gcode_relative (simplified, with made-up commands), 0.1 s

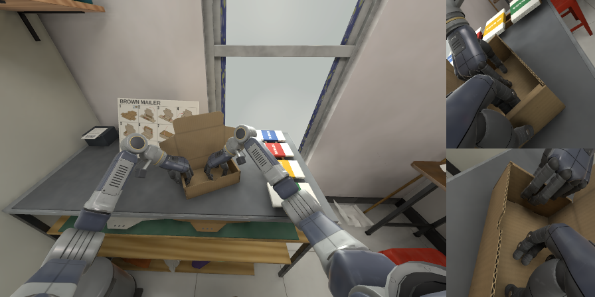R 569 -33 844, 0 -2 -100, 7 100 -2, 35, tips 15 22 124, 24 72 125, 6 72 125, -10 41 66, -22 39 59. L 533 107 866, 0 -7 -100, -9 99 -7, 3, tips 17 -36 124, 22 -56 124, 4 -53 123, -10 -44 55, -22 -42 50. Base. Camera 120 -10 1354, 78 -9 -62, -11 -99 0

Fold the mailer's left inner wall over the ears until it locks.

T1 G91 G1 X0.0 Y0.0 Z0.0 A0.0 B0.0 C0.0 S39.2
T2 G91 G1 X0.0 Y0.0 Z0.0 A0.0 B0.0 C0.0 S0.0
T2 M100 (thumb) 1.0 13.8 6.9
T2 M100 (index) 1.0 -7.2 4.0
T2 M100 (middle) 0.0 -4.1 3.1
M100 (base) 0.1 -0.4 0.0
